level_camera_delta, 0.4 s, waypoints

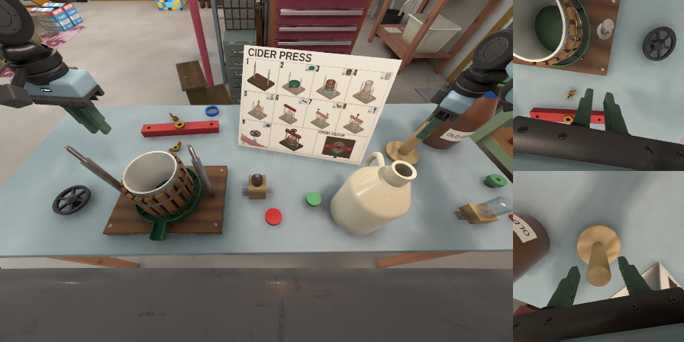R 502 368 397, 0 100 -1, -71 0 -71, 60. L -364 285 313, -1 100 0, -100 -1 7, 18. Base. Head 0 56. Camera 1248, 0 83 56, 100 0 0

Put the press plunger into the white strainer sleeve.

R500500499500500500460 L500500500 B500500500 E499500
